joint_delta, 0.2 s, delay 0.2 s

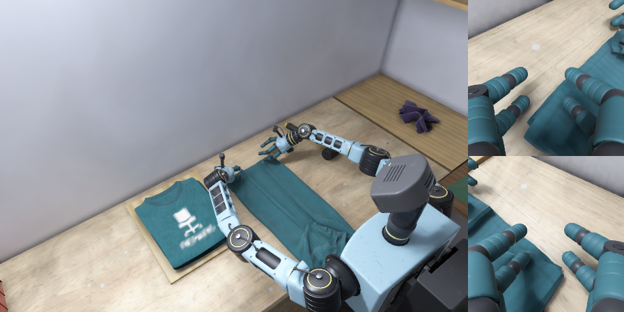R joints 74 18 -70 35 -72 45 -132, 750 -107 920, 53 60 -60, 68 -72 -13, 39, tips 18 -28 131, 19 27 131, -19 27 132, -19 -27 131. L joints 74 17 -69 39 -78 44 -126, 744 87 922, 52 -59 -62, -68 -72 12, 39, tips 19 27 131, 19 -27 131, -19 -27 132, -19 27 131. Torso joints 662. Base. Camera -155 610 2049, 60 -37 -71, -56 -83 -5

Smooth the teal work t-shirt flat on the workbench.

R491489505480505496481501t500500500i500500500m500500500 L492491504484504495484500t500499500i500500500m500500500r500501500 B500500500
